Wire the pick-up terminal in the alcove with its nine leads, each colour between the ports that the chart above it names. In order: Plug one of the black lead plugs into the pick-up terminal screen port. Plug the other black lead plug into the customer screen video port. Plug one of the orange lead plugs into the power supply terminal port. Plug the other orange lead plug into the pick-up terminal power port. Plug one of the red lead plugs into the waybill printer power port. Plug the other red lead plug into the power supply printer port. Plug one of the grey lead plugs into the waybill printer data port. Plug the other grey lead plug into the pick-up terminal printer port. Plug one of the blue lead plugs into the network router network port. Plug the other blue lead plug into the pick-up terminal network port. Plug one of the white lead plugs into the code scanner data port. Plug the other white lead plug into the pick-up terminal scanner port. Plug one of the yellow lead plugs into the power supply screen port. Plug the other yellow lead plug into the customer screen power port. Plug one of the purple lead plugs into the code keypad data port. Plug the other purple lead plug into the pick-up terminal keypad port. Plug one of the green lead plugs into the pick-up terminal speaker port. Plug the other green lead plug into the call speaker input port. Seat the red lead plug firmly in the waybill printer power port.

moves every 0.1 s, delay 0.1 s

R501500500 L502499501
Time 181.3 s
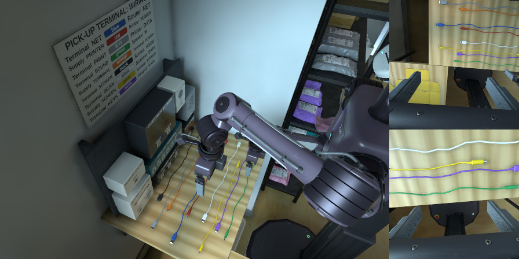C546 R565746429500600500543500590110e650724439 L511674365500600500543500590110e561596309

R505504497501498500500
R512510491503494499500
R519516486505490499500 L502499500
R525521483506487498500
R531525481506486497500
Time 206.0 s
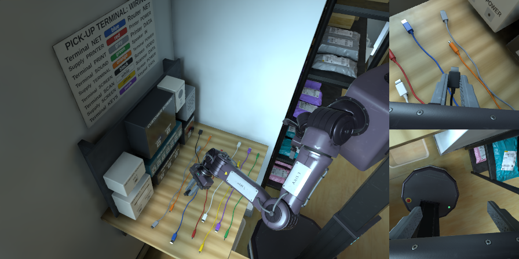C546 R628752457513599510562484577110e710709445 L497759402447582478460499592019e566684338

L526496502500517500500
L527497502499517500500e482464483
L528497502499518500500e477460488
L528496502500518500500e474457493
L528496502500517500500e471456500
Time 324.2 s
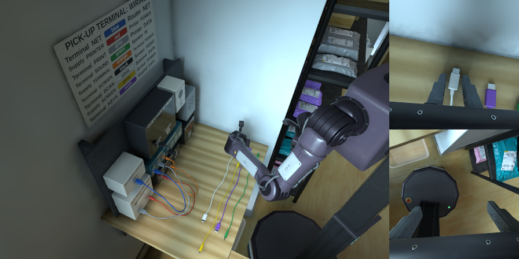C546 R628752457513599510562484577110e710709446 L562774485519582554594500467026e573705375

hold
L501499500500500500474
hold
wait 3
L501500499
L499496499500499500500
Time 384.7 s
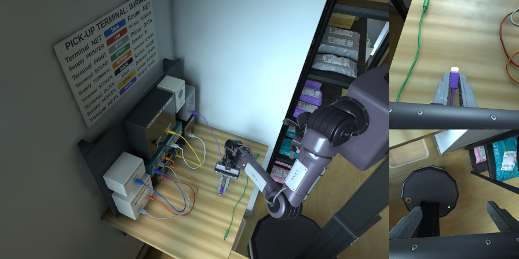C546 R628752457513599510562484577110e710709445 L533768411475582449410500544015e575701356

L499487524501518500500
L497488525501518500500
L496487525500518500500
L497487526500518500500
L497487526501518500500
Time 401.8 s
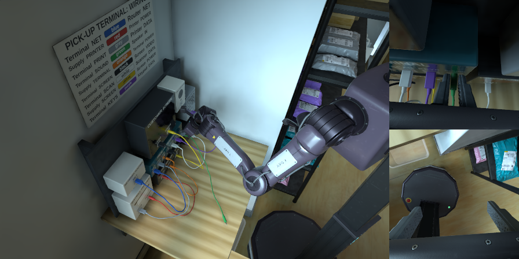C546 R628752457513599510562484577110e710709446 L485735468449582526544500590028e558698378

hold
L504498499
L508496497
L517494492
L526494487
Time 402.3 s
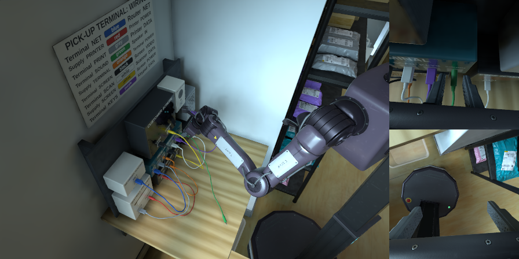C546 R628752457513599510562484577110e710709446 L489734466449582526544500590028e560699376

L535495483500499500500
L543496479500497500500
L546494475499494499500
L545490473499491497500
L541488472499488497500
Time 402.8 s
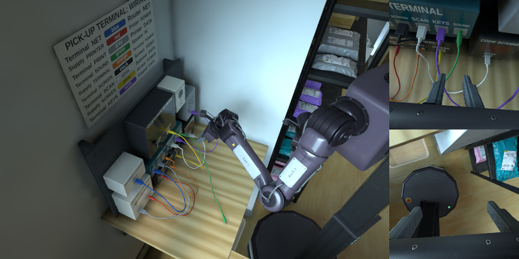C546 R628752457513599510562484577110e710709445 L511730454448583521536499593028e574703364

L536488471498484497500
L529493470499482497500e516502491
L520500471499482497500e510499489
L513506472499482498500e503495485
L509510473500482499500
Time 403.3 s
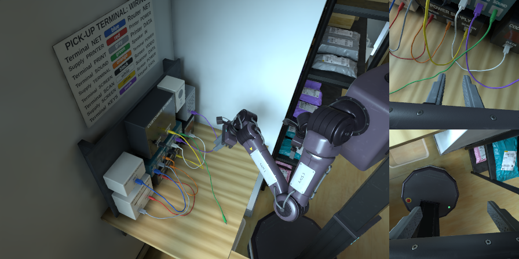C546 R628752457513599510562484577110e710709445 L525728438449586503505499600028e582702355

L507513473500482499500
L506514473500482499500
L507514474500482499500
L507514474500482499500
L507515474500482500500
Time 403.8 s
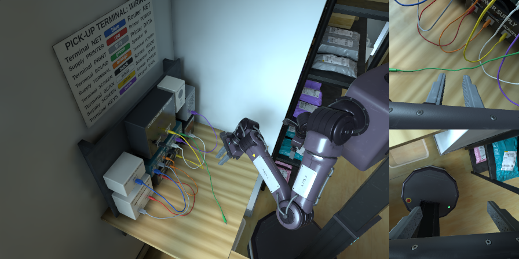C546 R628752457513599510562484577110e710709445 L528736424452587486471499596028e582698347

L506514474500482500500
L506514473500482499500
L506515474500482499500
L506515474499482500500
L505515474499483501500
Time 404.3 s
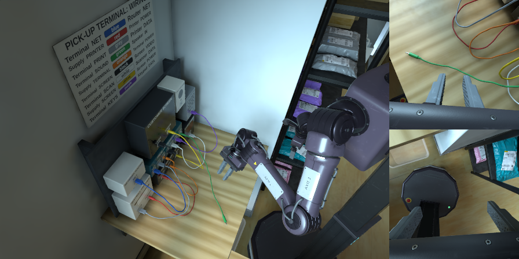C546 R628752457513599510562484577110e710709445 L530745409461587470440500580028e585695342

L504517474499483501500
L503517474499482502500
L503517473498482502500
L502517474498482501500
L502518474498482501500
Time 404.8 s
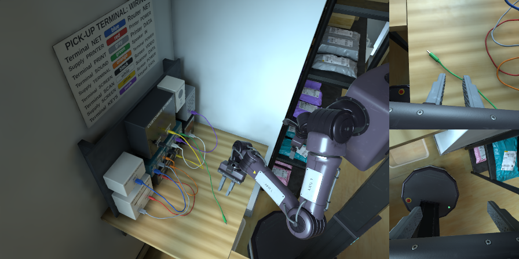C546 R628752457513599510562484577110e710709445 L531755395471585456416500555028e587694339

L503518475498483501500
L504517475498483501500
L503517475498483501500
L503516477498484501500
L503513481498486501500
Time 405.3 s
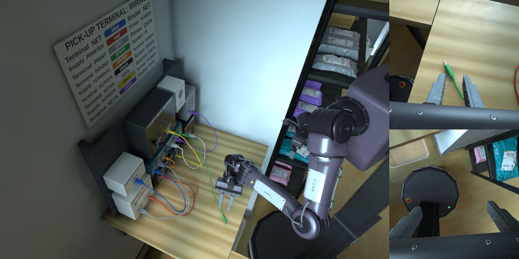C546 R628752457513599510562484577110e710709445 L532765381486583446403500524028e591695340

L503509486499490501500
L502506491499494500500
L501503494499497500500
L501500498
hold
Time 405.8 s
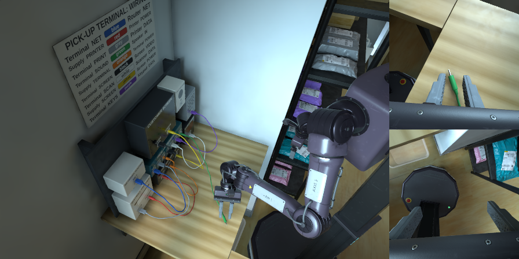C546 R628752457513599510562484577110e710709445 L533768376492582443401500513028e592696341

hold
L502504500
L502508500
L502509500
L501509501
L501508500
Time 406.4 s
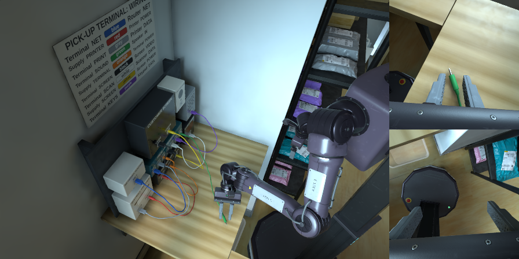C546 R628752457513599510562484577110e710709445 L533772377492582443401500514028e591697342

L501505500
hold
L501500500
hold
hold
L502499500501500500472
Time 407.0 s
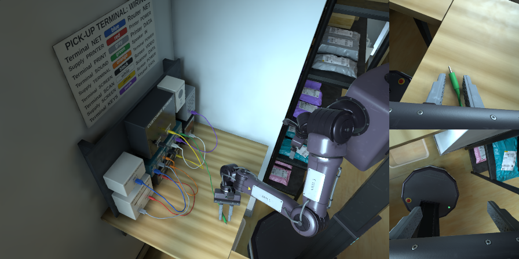C546 R628752457513599510562484577110e710709445 L533774377492582443401500514028e591697343

hold
hold
hold
hold
hold
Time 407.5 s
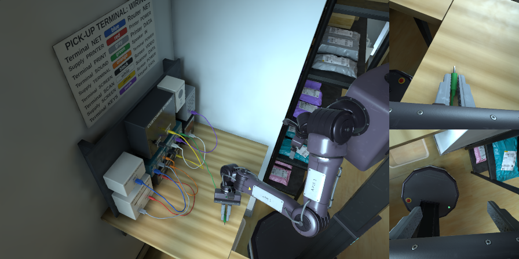C546 R628752457513599510562484577110e710709445 L533774377492582444401500514010e592697342

L501498500
L501492502500502500500
L501485505500506500500
L501478511500511500500
L502474516500514501500e494493492
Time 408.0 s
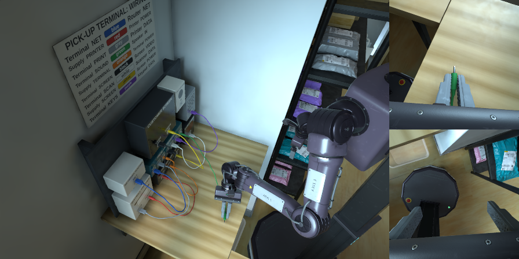C546 R628752457513599510562484577110e710709445 L533768380487582445403500523010e591695340

L502476519500516501500
L501480520500517500500
L500482521500518499500
L501482522500518500500
L499480523500518500500
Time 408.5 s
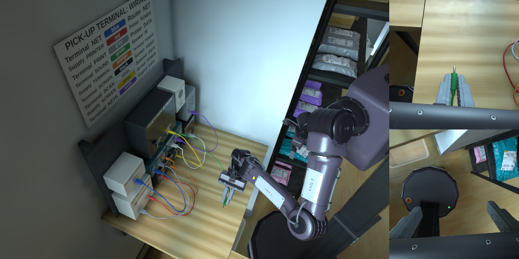C546 R628752457513599510562484577110e710709445 L533757391469582452415500553010e584691336

L497478525500517500500
L496476527500517500500
L495474528500518501500
L494474529500518501500
L494474530500518500500
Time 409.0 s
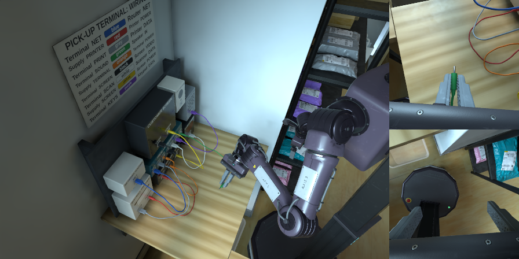C546 R628752457513599510562484577110e710709445 L530744406454582465439499579010e577691339

L494473530500517500500
L493473530500517501500
L492473530500518501500
L491472531500518500500
L488471532500518500500e502516525
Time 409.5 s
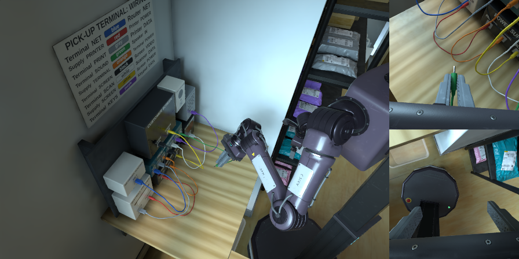C546 R628752457513599510562484577110e710709445 L525729424445582482469500595010e574695346

L486469533500518501500e503517529
L485469534500517501500e502516533
L484469534500517500500e502515537
L484468534500518500500
L484468533501518500500
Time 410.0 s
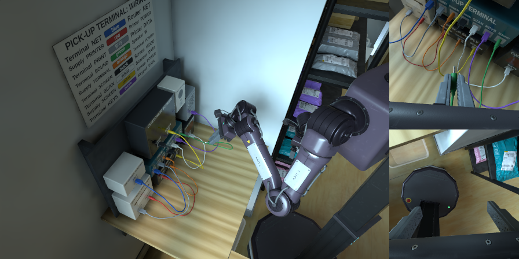C546 R628752457513599510562484577110e710709446 L516712443443582501502500600010e576704366

L484468533501518500500
L484468534500518501500
L481469534500517501500
L479471533500516500500
L479477529500513500500
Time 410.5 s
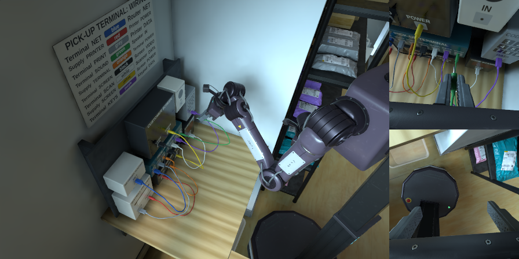C546 R628752457513599510562484577110e710709446 L505696462447582520535500594010e575706394

L480484523500509501500
L485490514500505501500
L491493507501503501500
L497496503
L501498500500500500500
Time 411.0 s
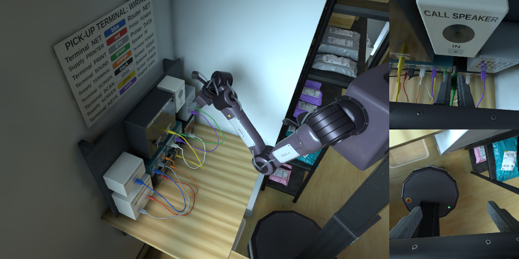C546 R628752457513599510562484577110e710709446 L497691469448582526544499590010e571702403

hold
hold
hold
hold
L497499501500501500500
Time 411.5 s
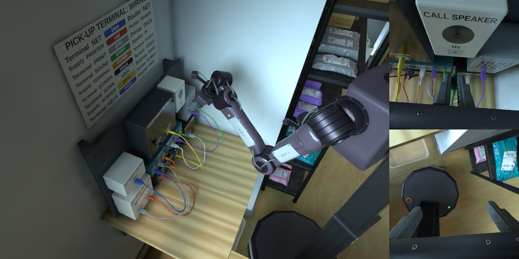C546 R628752457513599510562484577110e710709446 L497691469449582525544500590010e570702403

L492499503500502500500
L490499505
L490499504
L493499503
L496499502
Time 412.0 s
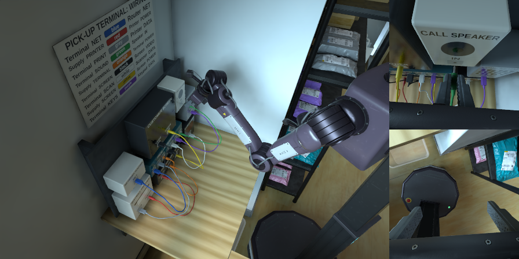C546 R628752457513599510562484577110e710709446 L491691472449582526545500589010e567700405

L498499502
L498498501
L497498501
L496498502
L495498502
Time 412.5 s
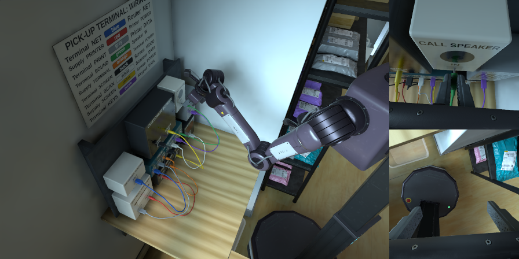C546 R628752457513599510562484577110e710709446 L490691473450582526545500589010e566699406

L494498503
L494498503
L493498504
L491498504
L490498505502501502500
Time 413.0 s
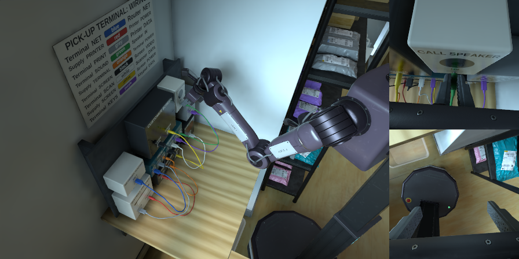C546 R628752457513599510562484577110e710709445 L488691473450583525545500589010e564697407

hold
L494498503
L496499502
L499499500
L501499500
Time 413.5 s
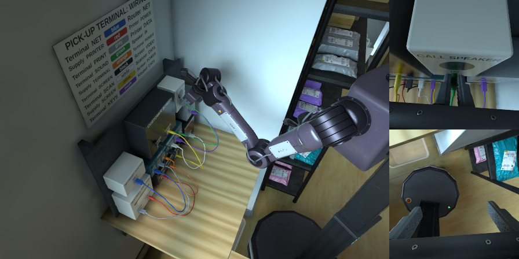C546 R628752457513599510562484577110e710709445 L488691474450583526546500589010e564698407

L502499499
hold
hold
L502499500500500500511
hold
hold
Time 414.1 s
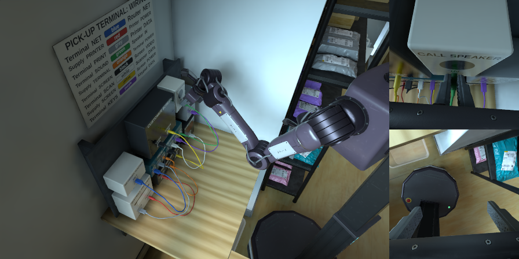C546 R628752457513599510562484577110e710709446 L488691474449582527546500589010e565698407

hold
hold
hold
L504497498
L509495495
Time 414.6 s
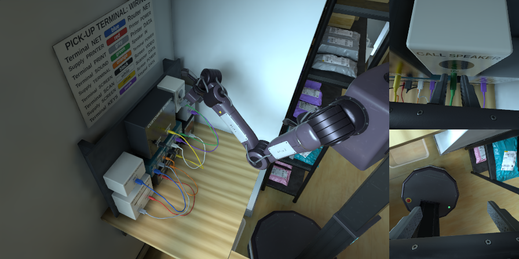C546 R628752457513599510562484577110e710709446 L488691473449582527546500589021e565698407

L513495488500499501500
L515498477501497502500
L515503465502496503500e519515480
L514507455502494504500e524516471
L512511450502493505500e525515463
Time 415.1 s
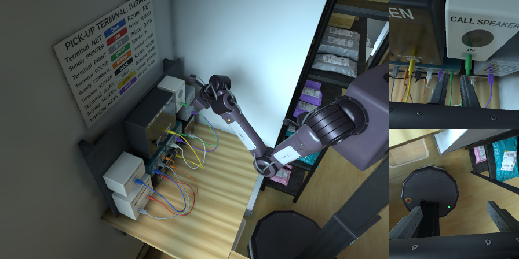C546 R628752457513599510562484577110e710709446 L495692458444579525540499591021e575705398

L509513449501493505500e525512457
L507514450501493504500
L507515451502493505500
L508515450502493505500
L508514449501493505500
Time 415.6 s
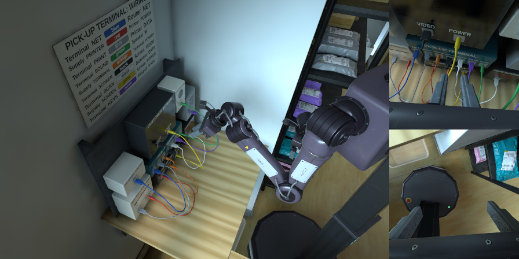C546 R628752457513599510562484577110e710709445 L499700431434572520528499596021e591709372

L507515449501493505500
L506516450501493505500
L505520452500494503500
L503525455500497501500
L499531460500500499500e524479475
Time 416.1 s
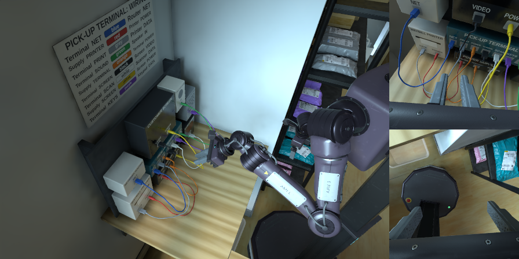C546 R628752457513599510562484577110e710709445 L501711404428568513517499598021e606695340

L495538467499503495500e513492492
L492544474498505492500
L490546478497507491500
L489546478497508490500
L488545477497510490500
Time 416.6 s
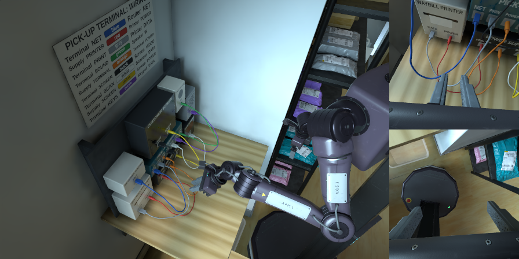C546 R628752457513599510562484577110e710709445 L496735389440578517528500596021e606694338

L482536480498511493500
L471522487499511497500
L462515498499509499500
L459517511500505500500
L458519519
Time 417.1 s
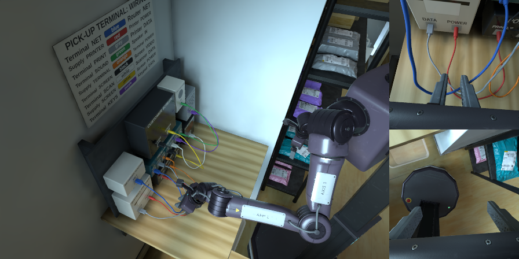C546 R628752457513599510562484577110e710709445 L478750385449582526544499590021e585693339

L459520521
L464519519
L470516516
L478511511
L486506507
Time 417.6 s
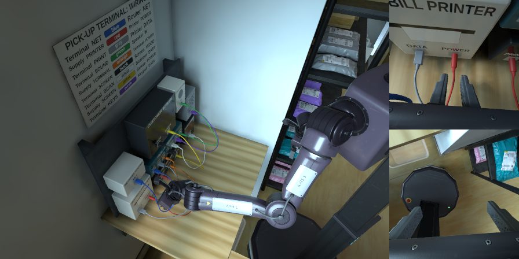C546 R628752457513599510562484577110e710708445 L459760394449582526544499590021e567694350

L494503504
hold
L501498500
hold
hold
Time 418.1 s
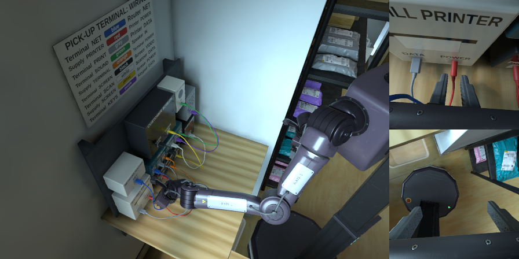C546 R628752457513599510562484577110e710708445 L457761395449582526544499590021e565694352

L498501501
L495503503
L492504504
L491505505
L493503504
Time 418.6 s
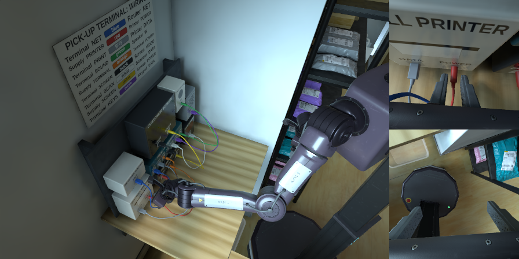C546 R628752457513599510562484577110e710709445 L453764397449582525544499590021e561693355

L496501503
L499499501
hold
hold
hold
hold
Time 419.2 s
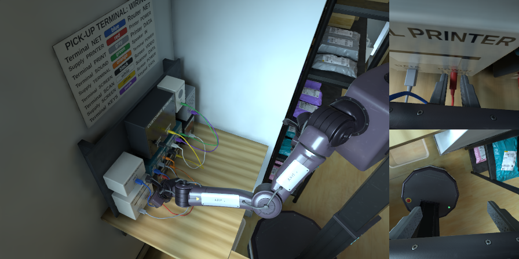C546 R628752457513599510562484577110e710708445 L452764398449582525544499590021e560693356

L501499500500500500479
hold
hold
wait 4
L500497500
L499497500
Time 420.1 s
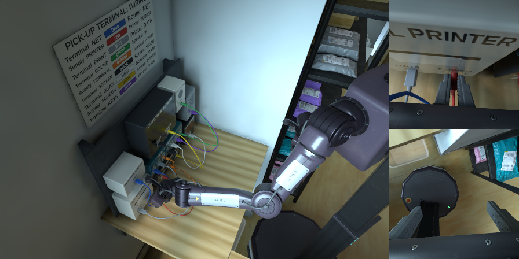C546 R628752457513599510562484577110e710708445 L452764398449582525544499590010e559693356

L497496501
L496496502
L495496502
L496496502
L499496500
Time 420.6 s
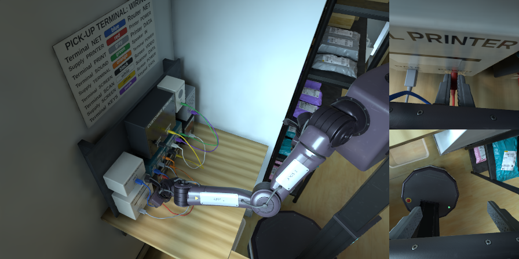C546 R628752457513599510562484577110e710709445 L452764398450583525544499590010e558692357

L501497499
L503497498
L504497498
L504497498500500501500
hold
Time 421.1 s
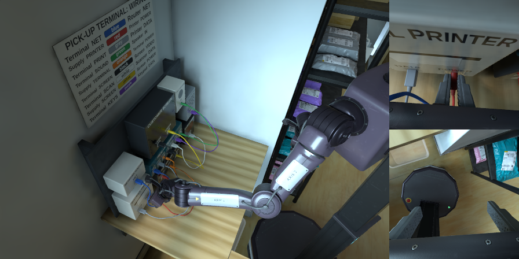C546 R627752457513599510562484577110e711708445 L452764398449582525544499590010e560693356

hold
L504497498500500500511
hold
hold
hold
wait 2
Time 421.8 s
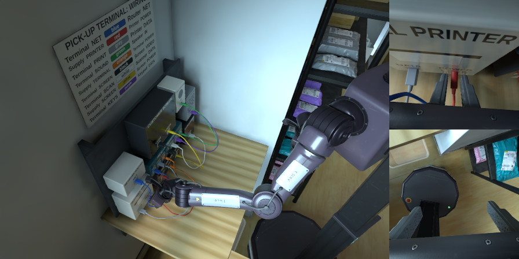C546 R628752457513599510562484577110e711708445 L453764397449582525544500590021e560693355

L503498499
L507494497
L515490493
L523485489
L530480486
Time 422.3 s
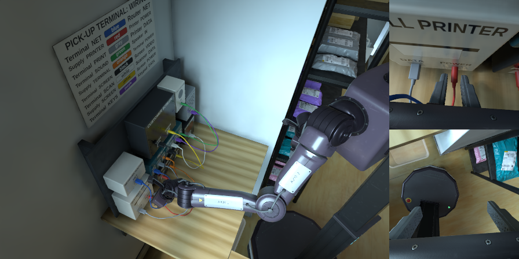C546 R627752457513599510562484577110e710708445 L457761395449582525544500590021e566694350

L535475484
L538474482
L539475482
L539475482
L540476481e534493481
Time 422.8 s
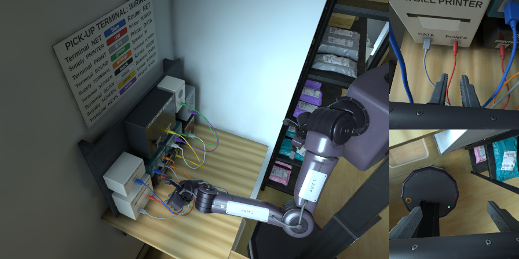C546 R628752457513599510562484577110e710709445 L476748386448582525544500590021e586693339

L540478479
L539480476501500501500
L531487469501501502500
L519499460
L508509455
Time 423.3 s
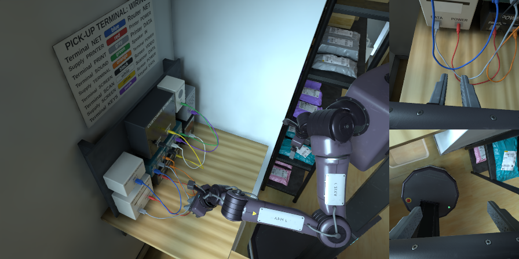C546 R628752457513599510562484577110e710709445 L495738372447581526544500590021e605688331

L502514454
L500514457500500499500
L501511463
L501507473
L501504483499499499500
